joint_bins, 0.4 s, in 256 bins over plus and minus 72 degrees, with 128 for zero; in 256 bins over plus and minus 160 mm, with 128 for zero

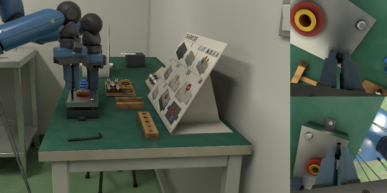R joints -19 -4 114 0 -110 -102, 388 -112 109, 1 0 -100, -86 -51 -1, 11. L joints -27 10 92 0 -101 48, 451 27 72, 0 0 -100, -36 93 0, 12. Torso joints 807. Base. Camera 489 -1188 361, 12 96 -26, 99 -12 2

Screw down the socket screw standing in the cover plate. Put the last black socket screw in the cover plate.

128 127 124 128 133 128 0 128 128 128 128 128 128 0 128 128 128 128
